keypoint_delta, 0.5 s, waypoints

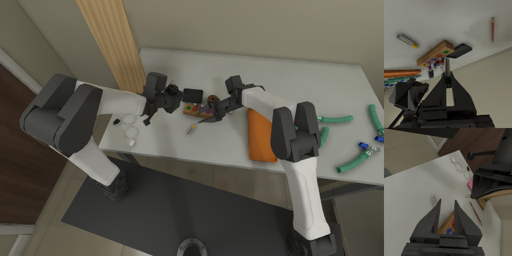R 28 608 405, -81 58 -2, -42 -56 71, 30. L -68 610 473, 52 61 59, -65 -15 74, 11. Camera 730, 0 86 51, 100 0 0

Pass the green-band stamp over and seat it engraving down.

R517489464505509522496490511 L567510556468524494463515517
